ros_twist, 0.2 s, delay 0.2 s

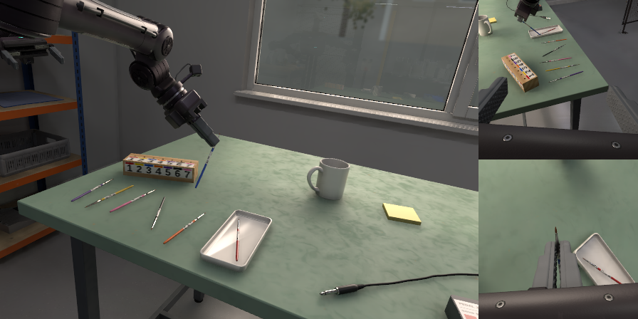R 508 -544 155, 39 -59 -71, -41 -80 43, 4. L 428 15 275, -13 -93 -33, -97 19 -13, 110. Camera -103 -964 380, 82 46 -34, 52 -85 9

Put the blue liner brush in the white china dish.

right_twist: {linear: {x: -0.052, y: -0.122, z: -0.058}, angular: {x: 0.06, y: 0.61, z: 0.35}}
right_gripper: {position: 0.000}
left_twist: {linear: {x: 0.000, y: 0.000, z: 0.000}, angular: {x: 0.00, y: 0.00, z: 0.00}}
left_gripper: {position: 0.110}
